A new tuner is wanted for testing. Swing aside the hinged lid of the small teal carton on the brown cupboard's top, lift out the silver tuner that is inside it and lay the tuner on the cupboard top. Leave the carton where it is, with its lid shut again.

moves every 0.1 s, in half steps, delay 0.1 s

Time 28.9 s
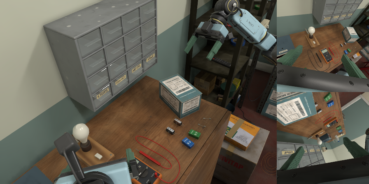C540 R549615436443563447554480418110e637628453 L472602314487560579598494521110e508626232

hold
R500496500 L500496500
R500484500e500484500 L500484500e500484500
R500470500e500468500 L500470500e500470500
R500456500e500458500 L500456500e500458500
R500448500e496454502 L500448500e499448498
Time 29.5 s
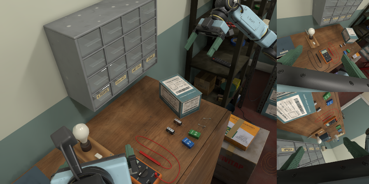C540 R549611436443563447554480418110e637625453 L472597314487560579598494521110e508622232

R500448500e496454502 L500448500e498448496
R500460500e500460500 L500460500e499458498
R500466500e500464500 L500464500e500464500
R500466500e500464500 L500466500e501466502
R500462500e500462500 L500462500e500462500
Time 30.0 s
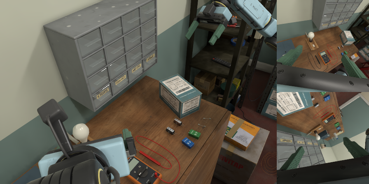C540 R549599436443563447554480418110e637613453 L472585314487560579598494521110e508609231

R500462500e500462500 L500462500e500462500
R500462500e500462500 L500462500e500462500
R500464500e500462500 L500464500e500464500
R500464500e500462500 L500464500e500464500
R500470500e504468498 L500472500e502474504
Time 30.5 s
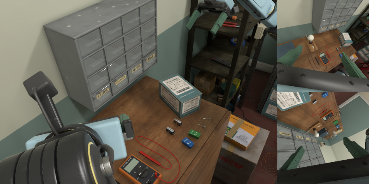C540 R549588436443563447554480418110e637603453 L472574314487560579598494521110e508599231

R500484500e506478498 L500484500e502488504
hold
hold
hold
L500498500
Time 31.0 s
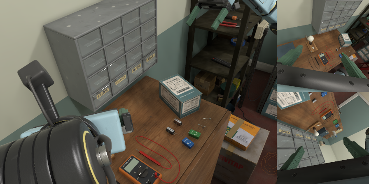C540 R549586436443563447554480418110e638598453 L472572314487560579598494521110e508596232

hold
Re511486504
Re528466510
Re533454512
Re533452510
Re527454508
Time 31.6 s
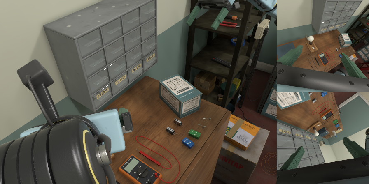C540 R549586436443563447554480418110e642592455 L472572314487560579598494521110e508596232

Re527452506
Re526452504
Re519454503
Re518462501
Re515462500 Le500500500
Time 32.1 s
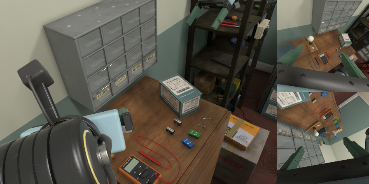C540 R549585436443562447554480418110e649579456 L472572314487560579598494521110e508596232

R503500501e512458497
Re510462498
R500500500502500499500e507460497
Re509464496
Re507464495
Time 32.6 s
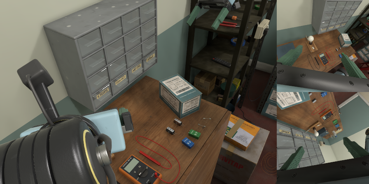C540 R549585436443563447554480418110e652569456 L472572314487560579598494521110e508596232

R501500502e508464494
Re506462493
Re503460492
R500500500e505462491
R502500499e502460490
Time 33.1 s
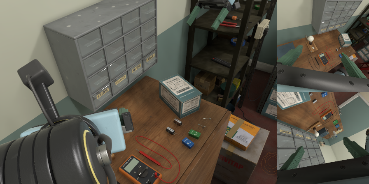C540 R549586436443563447554480418110e654559454 L472572314487560579598494521110e508596232

Re500460489
R489502500496504502460e494470492 L496502511500500500460
R463506501490514507460e485492500 L487508530500504500460
R441510499485522511460e478506505 L478514551500506500460
R432514499481526512500e475514507 L472522567500506500460e481468512
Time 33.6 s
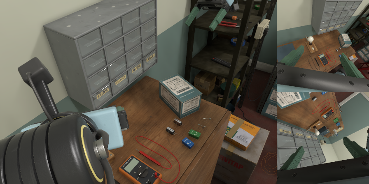C540 R546586436439559448550478416110e652551452 L471572316488560579598495519094e507594232

R432516499480528513500e473518507 L471526574501506502460e468492538
R433516501480530515500 L472528582503506501460e461518561
R433518501480530515460 L479530588503506501460e460534574
R437522501479528516460 L484532590501506502463e462532579
R442524501479528516460 L488534588500506500500
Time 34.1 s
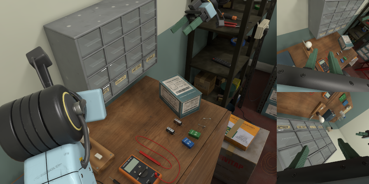C540 R527590436421543457531467411074e644556454 L464579337492560579599495513022e499593243

R444526500480530513464 L494536587500506500500
R447528499480530513500 L501538587501506502500
R451532497479528516500 L504538585503506501500
R455534496479528516500 L509540586503506501500
R461536495480528515500 L513542586501506502500
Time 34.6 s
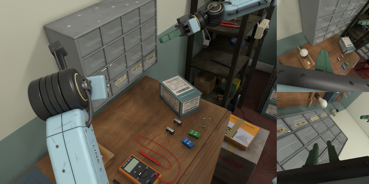C540 R513598436407525473513453413024e636569456 L463589360497560580600496507000e493600262

R468538492480528515500 L518540582500506500500
R475540491480530513500 L521540580500506500500
R480542489480530513500 L526542580501506502500
R487544486479528516500 L530542579501506502500
R495546485479528516500 L534542574500506500500
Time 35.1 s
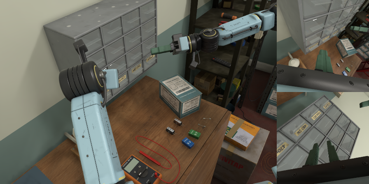C540 R504609434401510496497438422024e630592454 L469601383501560580600497501000e492606279

R502544484480528515500 L536542574500506500500
R507544480480528515500 L541544574501506502500
R515544480480528513500 L544542571503506501500
R522544480480530513500 L546544567500506500500
R527544477480530515500 L550544566500506500500e523524553
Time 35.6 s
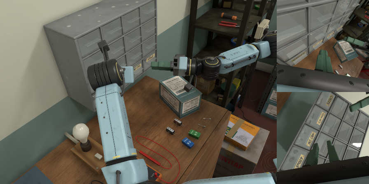C540 R505621430402499521487423438024e629617444 L479612403506560580600497495000e495611294

R534546477480528515500 L553544567500506500500
R539544479480528513500 L554544564500508500500
R543544479480528513500 L556544563501508502500
R547544478480528515500 L556546559501508502500
R553546477478528514500 L558548558501508502500
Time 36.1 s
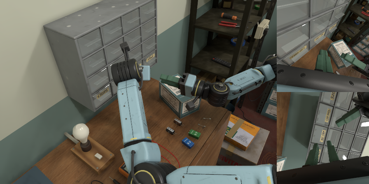C540 R515634424412494547484411457024e631634430 L493624421511560579599498488000e502616308

R557544480480528513500 L558548558500508500500
R558544484480528513500 L558548558500508500500
R561546485480530513500 L555552557501508502500
R564546486480530513500 L552552554501508502500
R566548487480528513500 L547552549500508500500
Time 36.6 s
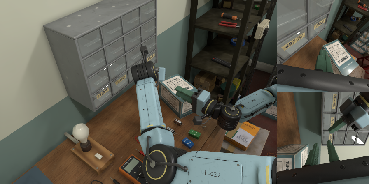C540 R530646419428495569487403480024e636646414 L509638437517560578598499479000e510619321

R563548490481526512500e521518458 L541548545500506500500
R557542491483524512500 L531542537501506502500
R549536492485522511500 L523534529
R545534494486520508500 L519530524500504500500
R533526495492514506500 L517522519
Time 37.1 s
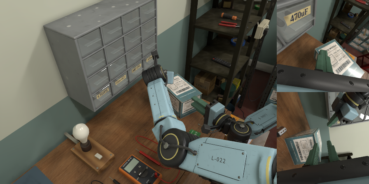C540 R546658416446501584496400499024e642651403 L519650448521560577596500473000e519620331

R516512497 L508510509
R504504498498502501500
R500500500
hold
R497500508 L501508502
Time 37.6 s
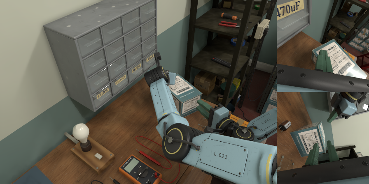C540 R551661416452504588498400503024e644652400 L521653450522560577596500472000e522619334

R492504521500502500500 L505526507501502502500
R488506533 L508538508
R488506538500502500500 L505538507
R487504536500502500500 L504530505
R489504529500502500500 L501522502
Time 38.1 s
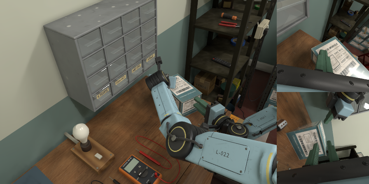C540 R549662422453504588499400503024e642652402 L522659452523560577596501471000e525620336

R492502521 L500516500
R495502513 L500516500
R495502509 L499520498
L498520496
R498500501
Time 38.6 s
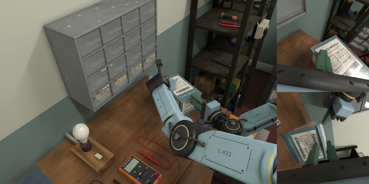C540 R547663427454503589499400503024e641651404 L523661453523559578596501471000e527620337

hold
hold
R498500501500500500476
hold
hold
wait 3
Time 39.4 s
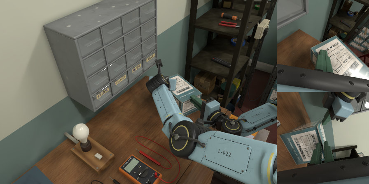C540 R547663427454503589499400503002e641651404 L523661452523558578596501471000e527620337

hold
hold
R499496503497500499500
R499488503493500499500
R500476504488500497500 L498518496
R499466507483500492500e499494513 L498516494
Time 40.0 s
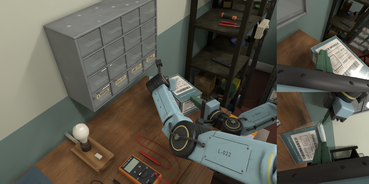C540 R547662427454506589497400505000e641651404 L523661453523558578596501471000e527620337

R498458510478500490500e494494516 L499506492
R497452512473502488500e486494513 L498488490
R494450516469502485500 L489468481
R493450518468502486500 L477452466e466504467
R490452517468500486500 L468446457
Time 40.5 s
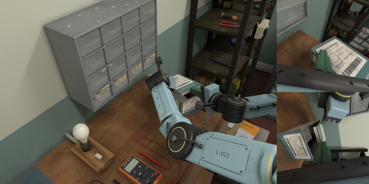C540 R546650429456530585486405526000e638649407 L522657451523560577596501471000e523620335

R491456519469500485500 L461452449
R491466515476500489500 L466464456
R495482509 L482484477
hold
L501500502
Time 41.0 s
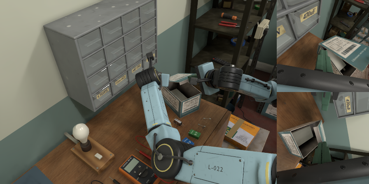C540 R544640432461553575475415547000e628647409 L513646440522560577596501472000e515621325

R500500500500500500500
hold
hold
R502502499498500501513
hold
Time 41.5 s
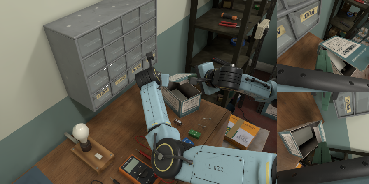C540 R544640432461553575475415547000e628647409 L514646441523560577596500471000e515621325

R500500500
hold
R501498497 L493496490500502500500
R506496489 L478486470
R510504478 L463476449502502499500
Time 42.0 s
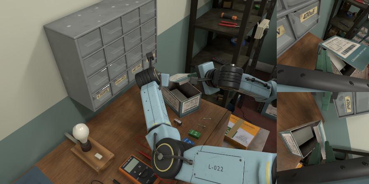C540 R544640432461553575475415547013e628647409 L513646440523560576596500471000e514621324

R514524472 L457470436504504498500
R512540477 L454468433
R505548491 L453468431502504499500
R495546509 L451470432502504499500
R484540529 L451470432502504499500
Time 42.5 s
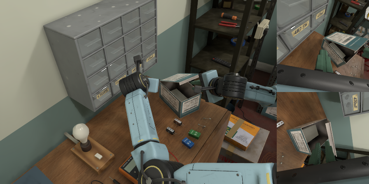C540 R546647427461553575475415547013e633649406 L502638424525558577595500469000e506621309

R480518539498504505500 L451468432502504499500
R482486538492512517500 L453468431502504499500e482494449
R483462531486518523500 L453468431502504499500
R484454529483520527500 L452466429502504499500
R486454528484520529500 L452468434502504499500
